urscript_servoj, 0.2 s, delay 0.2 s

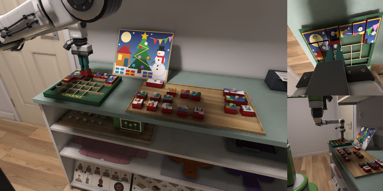R joints -92 72 92 95 -72 -89 -3, 683 306 97, 0 0 -100, 0 -100 0, 12. Torso joints 454. Base. Camera -86 -238 467, 82 23 -52, 27 -96 0
servoj([-1.5997, 1.2554, 1.6125, 1.6497, -1.2500, -1.5591, -0.0608])
rq_move(224)
set_torso([0.454])
set_base([0.000, 0.000, 0.0000])

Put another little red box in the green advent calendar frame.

servoj([-1.6049, 1.2394, 1.6248, 1.6456, -1.2340, -1.5472, -0.0553])
rq_move(255)
set_base([0.000, 0.000, -0.0005])
